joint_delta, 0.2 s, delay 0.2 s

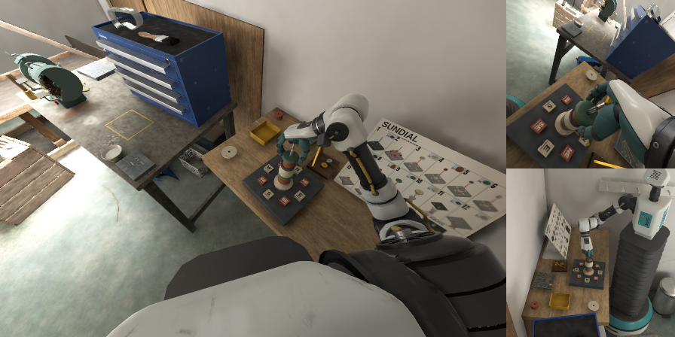R joints 11 41 133 65 -94 -2, 392 -235 218, -7 6 -100, 74 68 -1, 53, tips 15 9 124, 24 77 125, 6 77 125, -10 43 55, -22 42 51. Torso joints 437. Base. Camera 61 -22 679, 55 -14 -82, -25 -97 0

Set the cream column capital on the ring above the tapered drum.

R578455472499425503535t500487500i500521500m500520500r500499504l500499504 B500500500
